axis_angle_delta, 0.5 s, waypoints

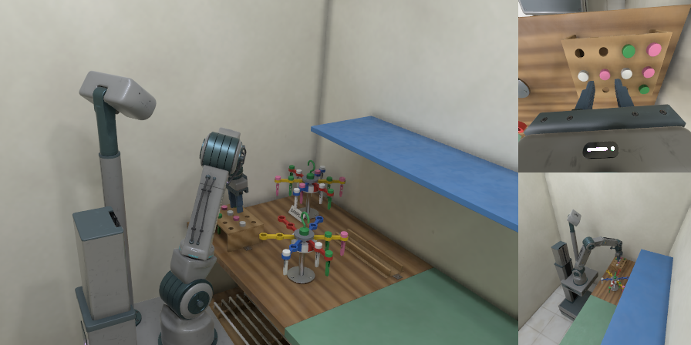R 372 352 127, 11 1 -99, -9 100 0, 35. Base. Camera -287 -1035 934, 43 81 -40, 89 -46 3

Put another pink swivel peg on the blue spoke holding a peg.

position: 0.0 0.1 -3.9; rotation: 0.96 -0.19 0.22 0.2
base: 0.0 0.0 0.0
